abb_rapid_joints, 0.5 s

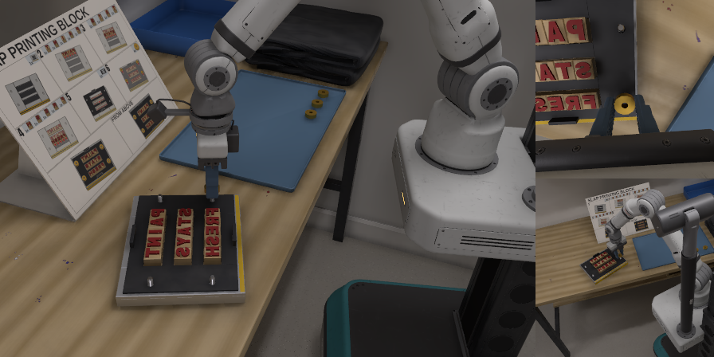R joints -24 30 107 0 42 -167, 530 206 61, 0 0 -100, 19 -98 0, 26. Torso joints 434. Camera 397 988 655, 4 -81 -59, -100 -8 5
MoveAbsJ [-23.7,30.2,107.2,-0.1,42.4,-167.3], vmax, fine, tool0;
g_MoveTo 26.4;
Set_torso [434.0];

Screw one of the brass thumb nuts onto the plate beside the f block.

MoveAbsJ [-23.8,30.7,107.5,-0.1,41.5,-167.1], vmax, fine, tool0;
g_MoveTo 20.3;
